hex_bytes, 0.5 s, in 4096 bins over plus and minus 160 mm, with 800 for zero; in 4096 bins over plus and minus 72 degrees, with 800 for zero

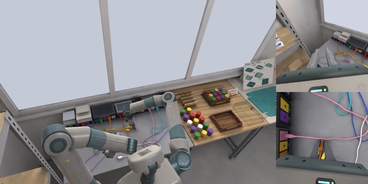R 5 1332 893, 20 98 5, 24 0 -97, 20. L -208 945 511, -75 57 33, 40 0 92, 30. Base. Camera 1348, 2 71 71, 100 -3 0

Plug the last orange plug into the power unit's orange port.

7517FF7DC7F880080DD87800800800800800800C44800800800
